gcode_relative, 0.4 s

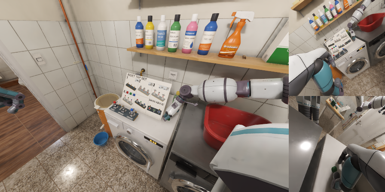R 476 -512 16, 23 1 -97, -3 100 0, 19, tips 24 31 133, 25 86 135, 9 54 93. L 581 179 398, 0 0 -100, -35 94 0, 28, tips 24 -24 133, 25 -92 135, 9 -54 93. Base. Head -37 37. Camera 179 -52 622, 64 -48 -60, -60 -80 0

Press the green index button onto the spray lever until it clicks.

T1 G91 G1 X0.7 Y0.1 Z-15.1 A0.4 B-0.2 C0.0 S18.8
T2 G91 G1 X0.0 Y0.0 Z0.0 A0.0 B0.0 C0.0 S28.4
